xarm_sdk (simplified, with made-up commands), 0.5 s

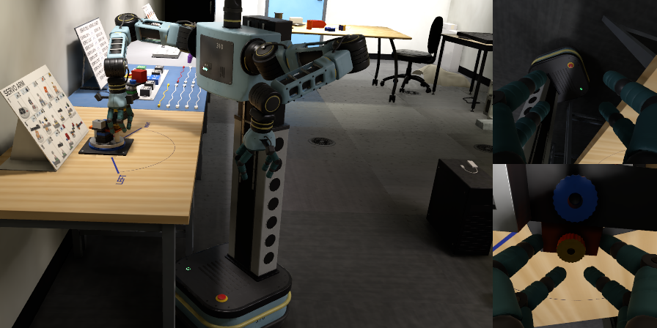R 368 -224 84, -4 7 -100, -77 -63 -1, 50, tips 19 -36 131, 19 30 131, -19 17 129, -19 -17 129. L 284 440 135, -6 -16 -98, 94 -35 0, 54, tips 19 35 131, 19 -35 131, -19 -35 131, -19 35 131. Base. Camera 1132 1426 674, -59 -72 -37, -78 62 6
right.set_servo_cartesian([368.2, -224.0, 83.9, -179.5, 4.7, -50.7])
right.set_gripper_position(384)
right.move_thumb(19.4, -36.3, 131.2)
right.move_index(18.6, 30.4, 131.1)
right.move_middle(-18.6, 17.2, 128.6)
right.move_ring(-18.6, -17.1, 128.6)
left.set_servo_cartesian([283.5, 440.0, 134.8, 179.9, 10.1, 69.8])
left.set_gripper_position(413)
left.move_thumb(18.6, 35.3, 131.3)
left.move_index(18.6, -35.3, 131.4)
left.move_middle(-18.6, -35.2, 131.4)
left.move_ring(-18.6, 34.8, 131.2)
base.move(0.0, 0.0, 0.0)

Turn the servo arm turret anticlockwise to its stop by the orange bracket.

right.set_servo_cartesian([366.7, -224.2, 83.6, -179.6, 4.7, -50.7])
right.set_gripper_position(584)
right.move_thumb(18.4, -50.0, 130.3)
right.move_index(18.6, 43.0, 131.0)
right.move_middle(-18.6, 42.2, 131.2)
right.move_ring(-18.6, -40.6, 130.1)
left.set_servo_cartesian([283.1, 439.8, 135.0, 179.9, 10.0, 69.8])
left.move_thumb(18.6, 34.6, 131.5)
left.move_index(18.6, -35.3, 131.5)
left.move_middle(-18.6, -35.3, 131.5)
left.move_ring(-18.6, 35.1, 131.2)
